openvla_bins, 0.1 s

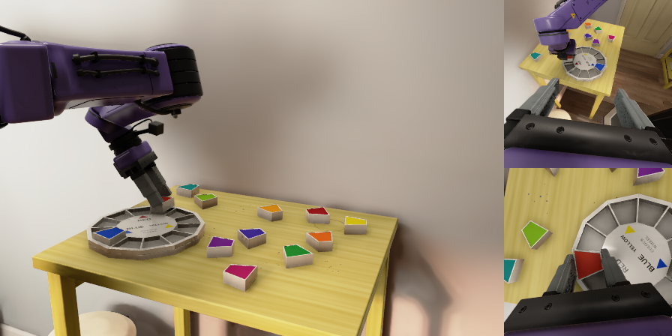R -204 63 999, 51 85 16, -14 26 -96, 44. L -504 -111 892, 82 57 4, -21 35 -91, 94. Camera 382, 0 -96 -27

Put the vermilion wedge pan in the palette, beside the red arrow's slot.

128 130 128 128 128 128 107 128 128 128 128 128 128 255
